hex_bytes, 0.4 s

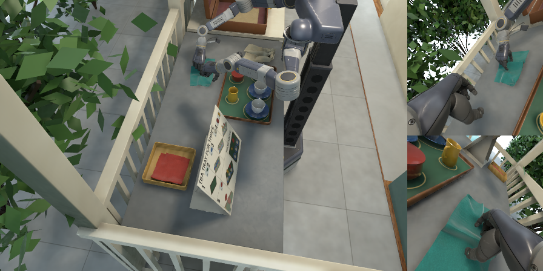R -12 1254 1396, 0 100 0, -17 0 -99, 36, tips 14 13 125, 15 83 125, 7 44 74, -10 40 66, -21 39 60. L 34 1047 1107, -11 99 10, 74 14 -65, 19, tips 15 -23 124, 15 -71 126, 6 -44 74, -10 -40 66, -21 -39 59. Base. Camera 1270, 0 82 57, 100 0 0

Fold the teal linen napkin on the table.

7FC8377FE800800800D3280F8AB7EB80F74F7F58007FA7DC8018017CE8098007D8800800800800800800CD5800800800800800800800800800800800800800800800800800800
